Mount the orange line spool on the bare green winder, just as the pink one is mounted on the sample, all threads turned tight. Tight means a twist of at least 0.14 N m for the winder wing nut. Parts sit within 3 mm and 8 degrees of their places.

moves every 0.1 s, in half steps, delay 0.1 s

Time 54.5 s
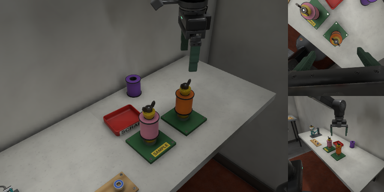C537 R527583397500600500495500600110e573473336

hold
hold
hold
hold
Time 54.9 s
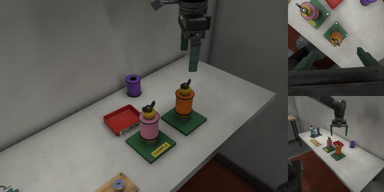C537 R527583397500600500495500600110e573473336

hold
hold
hold
hold
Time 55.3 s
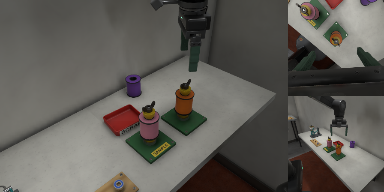C537 R527583397500600500495500600110e573473336

done
